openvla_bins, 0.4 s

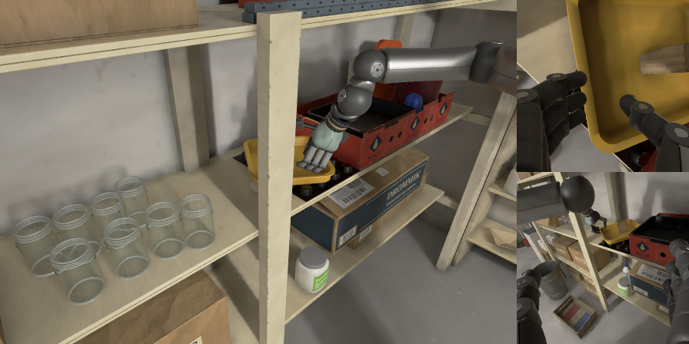R 850 -244 809, -98 11 15, 9 -40 91, 126, tips 0 -75 145, 23 74 147, 0 74 147, -23 74 147. L 140 -39 949, -37 56 74, 10 -77 63, 34, tips 0 27 145, 23 -25 147, 0 -25 147, -23 -25 147. Camera 1568, -1 -86 -52

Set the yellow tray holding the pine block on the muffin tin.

128 128 128 128 128 128 255 128 128 128 128 128 128 128 128 128 128 128 128 122 131 126 136 123 117 68 128 128 128 128 128 128 128 128 128 128 128 128
